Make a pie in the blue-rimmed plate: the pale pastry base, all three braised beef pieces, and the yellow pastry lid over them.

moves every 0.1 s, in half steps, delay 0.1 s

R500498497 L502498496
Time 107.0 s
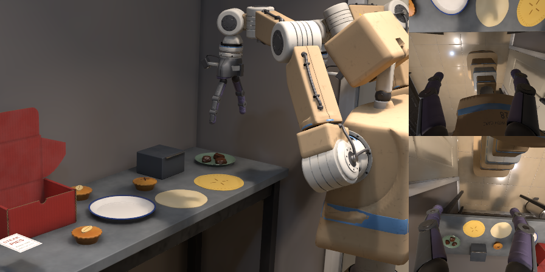C514 R582600704500600500445500416126t500426646i500574647e636533721 L520593664500600500554500584126t500575646i500426647e554539611

R500494497 L502494496
R502486496e487496509 L500486497e496484491
R502474496e481488515 L500474497e494466485
R502460496e481474515 L501460494e494452485
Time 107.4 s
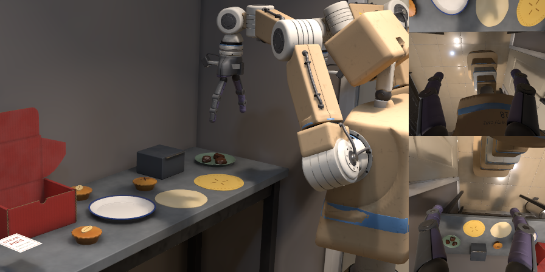C514 R582598704500600500445500416126t500426646i500574647e634532723 L520590664500600499555501584126t500575646i500426647e554535609

R500452497e490462502 L501452494e498452490
R500444497e496454491 L502444496e499454496
R502446496e498454490 L502446496e501460504
R501450494e497454495 L500450497e501464509
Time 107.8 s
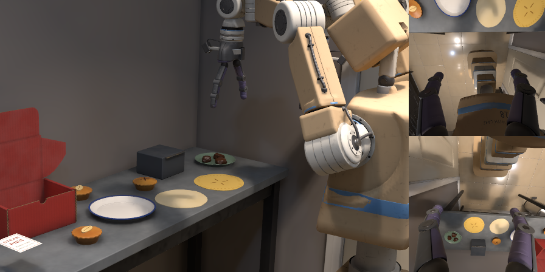C514 R582587704500600500445500416126t500426646i500574647e634523722 L521580663500600500554500584126t500575646i500426647e555525608

R499450496e497454495 L500450497e499460508
R500450497e498454497 L500452497e499458506
R500452497e497454500 L502452496e500456503
R502450496e498454497 L502450496500500500500e498456501
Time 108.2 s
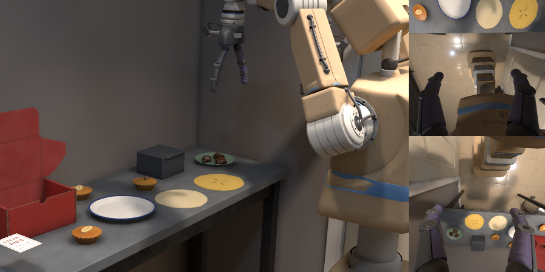C514 R582578704500600500445500416126t500426646i500574647e634513722 L521570663500600500555500584126t500575646i500426647e555516608

R500450497e498454497 L502448496e500454500
R500448497e498452497 L502446496e500454500
R500448497e496454498 L504446495501500502500e500454500
R502452496e497456500 L502448496e500456500
